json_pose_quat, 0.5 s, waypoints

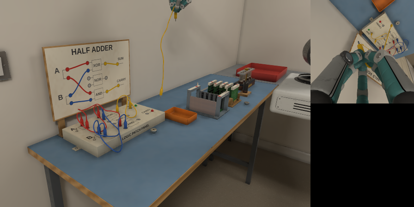R 589 142 474, 27 5 -96, 9 99 7, 7, tips 0 -8 149, 5 1 143, 7 11 149, -7 11 149, -6 1 144. Base. Camera 33 1022 440, 56 -75 -35, -80 -60 1
{"arm": {"position": [0.589, 0.142, 0.474], "rotation": [0.134, 0.050, 0.989, 0.030], "gripper": 0.007, "thumb": [0.000, -0.008, 0.149], "index": [0.005, 0.001, 0.143], "middle": [0.007, 0.011, 0.149], "ring": [-0.007, 0.011, 0.149], "little": [-0.006, 0.001, 0.144]}, "base": [0.000, 0.000, 0.000]}

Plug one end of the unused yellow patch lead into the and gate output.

{"arm": {"position": [0.505, 0.252, 0.460], "rotation": [0.097, 0.070, 0.992, 0.045], "gripper": 0.000, "thumb": [0.000, 0.005, 0.141], "index": [-0.007, 0.001, 0.135], "middle": [0.002, 0.003, 0.144], "ring": [-0.003, 0.003, 0.144], "little": [0.006, 0.000, 0.137]}}
